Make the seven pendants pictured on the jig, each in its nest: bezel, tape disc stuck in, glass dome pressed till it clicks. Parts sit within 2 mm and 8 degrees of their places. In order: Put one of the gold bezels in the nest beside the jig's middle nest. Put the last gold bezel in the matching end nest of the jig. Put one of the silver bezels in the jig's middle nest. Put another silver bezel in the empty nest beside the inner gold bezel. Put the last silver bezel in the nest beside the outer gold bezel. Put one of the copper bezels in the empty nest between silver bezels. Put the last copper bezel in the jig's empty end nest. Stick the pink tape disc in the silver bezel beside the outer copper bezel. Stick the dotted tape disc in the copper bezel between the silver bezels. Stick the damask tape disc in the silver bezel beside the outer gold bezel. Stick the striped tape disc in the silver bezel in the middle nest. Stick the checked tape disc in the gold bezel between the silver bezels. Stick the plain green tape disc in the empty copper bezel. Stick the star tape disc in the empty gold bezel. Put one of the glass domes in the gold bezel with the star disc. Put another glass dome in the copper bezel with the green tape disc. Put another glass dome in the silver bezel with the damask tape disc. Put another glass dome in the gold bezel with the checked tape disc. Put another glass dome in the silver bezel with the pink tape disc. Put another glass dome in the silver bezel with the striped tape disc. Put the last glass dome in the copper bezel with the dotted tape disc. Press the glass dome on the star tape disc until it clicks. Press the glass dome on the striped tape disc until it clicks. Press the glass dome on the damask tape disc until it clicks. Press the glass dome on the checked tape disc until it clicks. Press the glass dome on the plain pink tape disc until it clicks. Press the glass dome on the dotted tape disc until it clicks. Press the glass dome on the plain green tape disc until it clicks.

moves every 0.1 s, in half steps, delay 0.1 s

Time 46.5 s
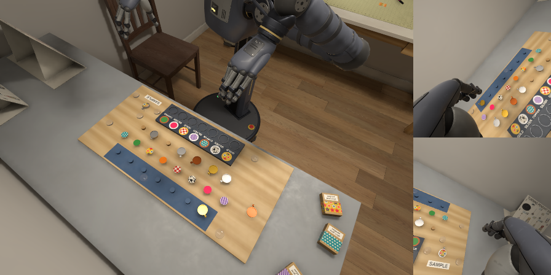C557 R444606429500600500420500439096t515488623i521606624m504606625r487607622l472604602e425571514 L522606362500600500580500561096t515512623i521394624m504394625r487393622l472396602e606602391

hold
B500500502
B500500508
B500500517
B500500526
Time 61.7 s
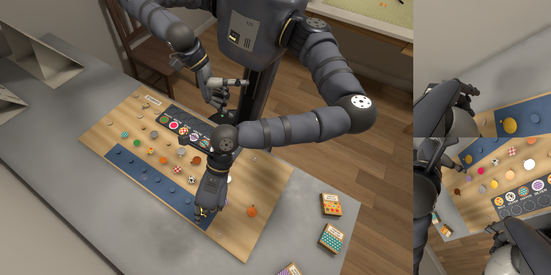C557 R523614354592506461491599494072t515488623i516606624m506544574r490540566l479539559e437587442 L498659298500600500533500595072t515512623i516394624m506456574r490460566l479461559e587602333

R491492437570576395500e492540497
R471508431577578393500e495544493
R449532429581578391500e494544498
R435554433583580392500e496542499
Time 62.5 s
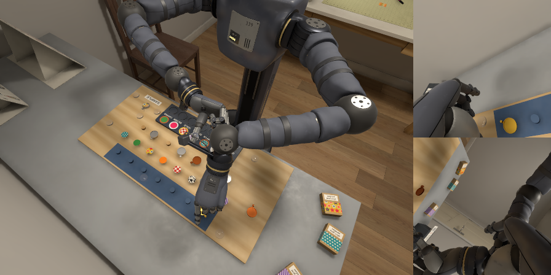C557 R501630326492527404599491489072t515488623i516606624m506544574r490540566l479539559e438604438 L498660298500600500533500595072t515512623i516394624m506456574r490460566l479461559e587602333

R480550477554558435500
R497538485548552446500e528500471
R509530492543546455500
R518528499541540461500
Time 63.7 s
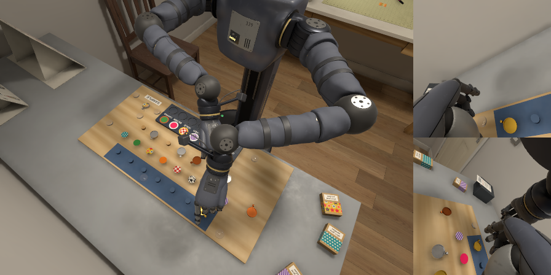C557 R507656332495599488517489402072t515488623i516606624m506544574r490540566l479539559e454604423 L498660298500600500533500595072t515512623i516394624m506456574r490460566l479461559e587602333

R497516513517524491500 Le500496500
R497510508509516495500
R498504503505508497500
hold
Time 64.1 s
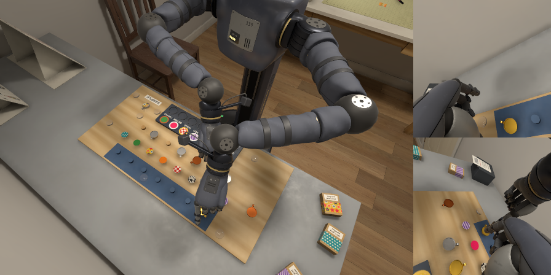C557 R507659335500600499502499400072t515488623i516606624m506544574r490540566l479539559e456603422 L498659298500600500533500595072t515512623i516394624m506456574r490460566l479461559e587602333

hold
hold
hold
hold
Rt500501500i500499500e500506500
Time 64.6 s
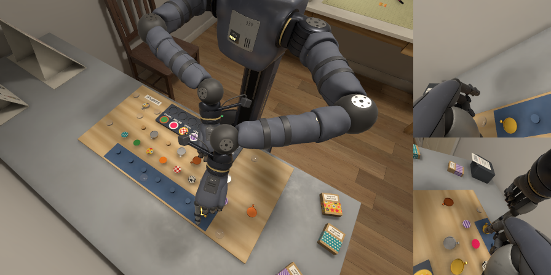C557 R507660335500600500502500400072t515488623i516606624m506544574r490540566l479539559e456603422 L498660298500600500533500595072t515512623i516394624m506456574r490460566l479461559e587602333

R499506502t500509502i500491502
R499510502t500511501i500488501e497522500
R499510502t500514500i499485496e497526500 Le500492500
R499516502t500512495i500488492e500526500
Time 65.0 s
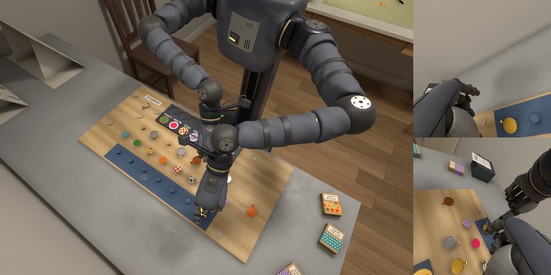C557 R507661335500600500502500400057t515497625i516595625m506544574r490540566l479539559e455607422 L498659298500600500533500595072t515512623i516394624m506456574r490460566l479461559e587602333

R499524502t500511490i501486483e500526500 Le503502500
R499530502t500512483i501489486e503534500
R499536502t501510486i500497492e499542504
R497534500t500505492i500498498e500534503
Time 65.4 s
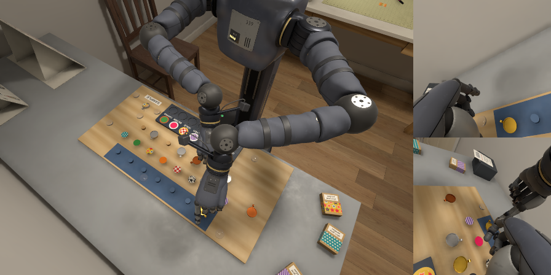C557 R506666335500600500502500400032t516513612i516577608m506544574r490540566l479539559e455614423 L498659298500600500533500595072t515512623i516394624m506456574r490460566l479461559e587602333

R496534502t499499501i500498499
R497532500499502502500t500501501i501494498m500500499r500501498l500500499
R499534502t500502499i500499500m500499500r500501500l501500500
R500532503t501505497i500498500m500500499r500500499e505532504
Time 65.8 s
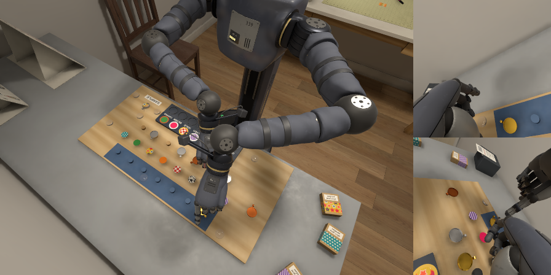C557 R506674335500600500501500400028t516516609i517574607m506544574r490540565l478539559e456619423 L498660298500600500533500595072t515512623i516394624m506456574r490460566l479461559e587602333

R499526502t500501499i499502501m500500501r500500501l500500501e503534505
R499520502i500501500e502524504
R499516502t500499500e502514501
R499514502e502510501
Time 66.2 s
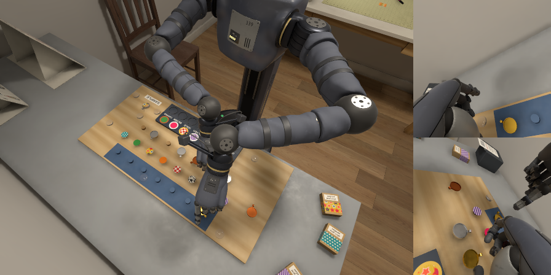C557 R505679335500600500501500400026t516518607i516575608m506544575r490540566l478539560e456624424 L498660298500600500533500595072t515512623i516394624m506456574r490460566l479461559e587602333

R500510500e502506501
R500506500e503506500
R500504500
R500502500
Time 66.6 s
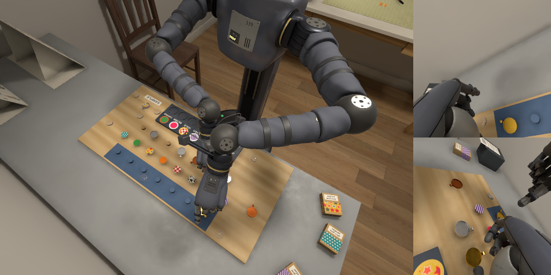C557 R505681335500600500501500400026t516518607i516575607m506544575r490540566l478539560e457625424 L498660298500600500533500595072t515512623i516394624m506456574r490460566l479461559e587602333

R500502500
hold
hold
hold
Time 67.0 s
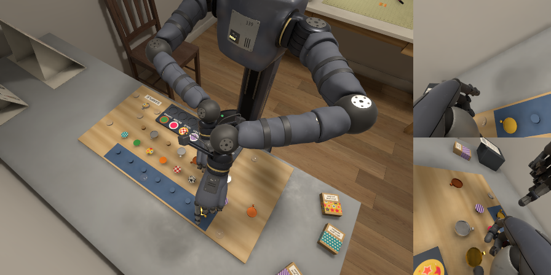C557 R505682335500600500501500400026t516518607i516575607m506544575r490540566l478539560e457626424 L498660298500600500533500595072t515512623i516394624m506456574r490460566l479461559e587602333

R500512503
R500524503
R500526503
R500520500
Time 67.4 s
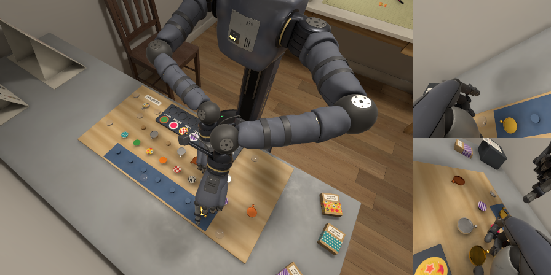C557 R505685336500600500501500400026t516518607i516575607m506544575r490540566l478539560e457628425 L498660298500600500533500595072t515512623i516394624m506456574r490460566l479461559e587602333

hold
hold
hold
Rt501505500i501495500
hold
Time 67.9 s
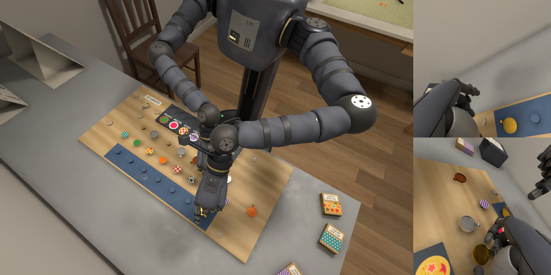C557 R505687336500600500501500400025t516519607i517574607m506544575r490540566l478539560e457629425 L498660298500600500533500595072t515512623i516394624m506456574r490460566l479461559e587602333

Ri500495500
Ri500495500
Ri500495500
Rt500502500i501495500
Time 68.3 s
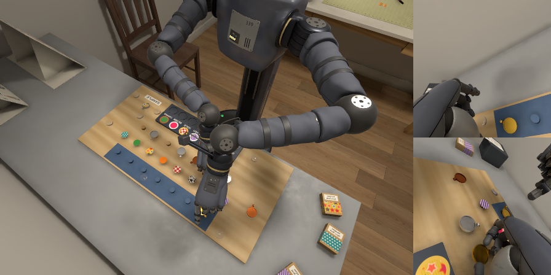C557 R505687336500600500501500400017t517523607i517568607m506544575r490540566l478539560e457629425 L498660298500600500533500595072t515512623i516394624m506456574r490460566l479461559e587602333

Rt500503500i500495500
Rt500501499i500499499m500500499
Rt500503498i501497498m500500497r500500498l501500498
Rt500504498i501496498r500500497
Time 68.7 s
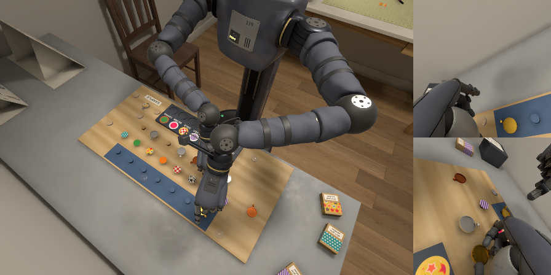C557 R505687336500600500501500400017t517524607i517567608m506544574r490540566l479539559e457629425 L498660298500600500533500595072t515512623i516394624m506456574r490460566l479461559e587602333

R500498500t500505498i501494498m500500497l501500497
R500492500t500504499m500500497r500500497
R500484500m500500497r500500497l501500498
R499478502m500500497r500500497l500500498
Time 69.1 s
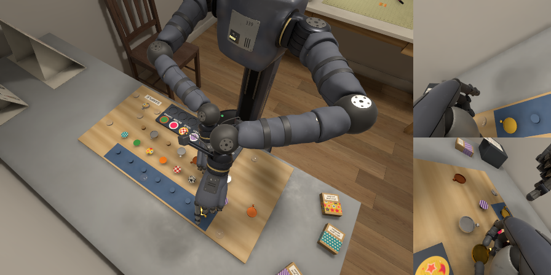C557 R505685336500600500501500400016t517524607i517567608m506544570r490540562l479539556e457628425 L498660298500600500533500595072t515512623i516394624m506456574r490460566l479461559e587602333

R497480510502498501500
R491484524t500504498m500500497r500500497l500500498
R481490549500496500500
R467492581500492500500m500500497r500501497l500501498e429494554
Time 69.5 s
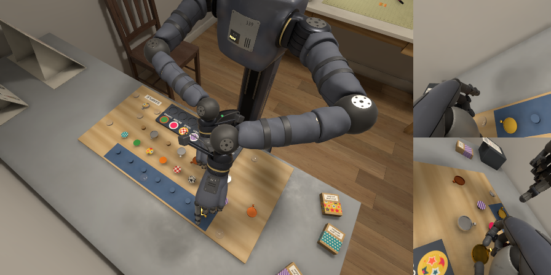C557 R504682341499600500503500400016t517524607i517567608m506544566r490540559l479540554e452626428 L498660298500600500533500595072t515512623i516394624m506456574r490460566l479461559e587602333

R459492603501490498500e417492572
R455490612501490498500m500501498l500501498e419494583
R455492615500490500500m500501498r500501499e422490592
R455496618500490500500
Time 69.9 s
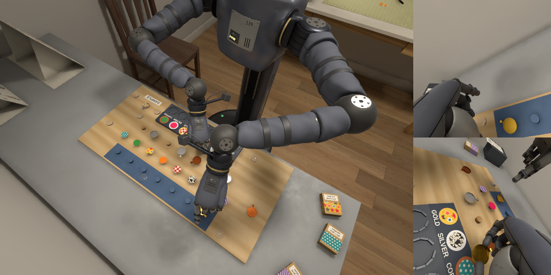C557 R494680364499600499510500400017t517524607i517567608m506545564r490541557l478541552e435625446 L498660298500600500533500595072t515512623i516394624m506456574r490460566l479461559e587602333

R456500613503488500500
R460502609503488500500r499501499l500501499
R468504589503492500500
R477506561503496500500
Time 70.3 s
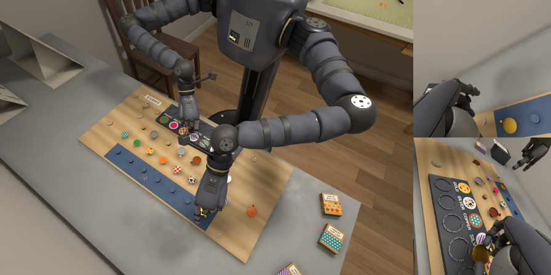C557 R486680387499600500517500401017t517524607i517567608m506545563r490542556l478542551e424624467 L498659298500600500533500595072t515512623i516394624m506456574r490460566l479461559e587602333

R487508533501496498500
R496510512500498500500
R499508502
hold
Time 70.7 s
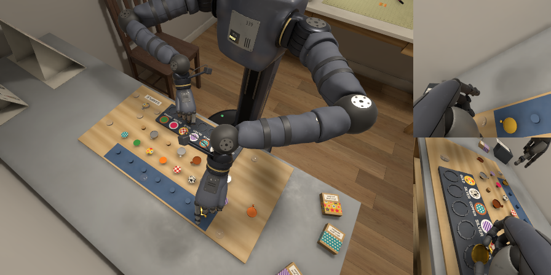C557 R484682391499600500518500402017t517524607i517567608m506545563r490542556l478542551e423625472 L498660298500600500533500595072t515512623i516394624m506456574r490460566l479461559e587602333

hold
R500500500
hold
R500506500500500497500
R502514501499502492500
R500516503500502490500e500506510
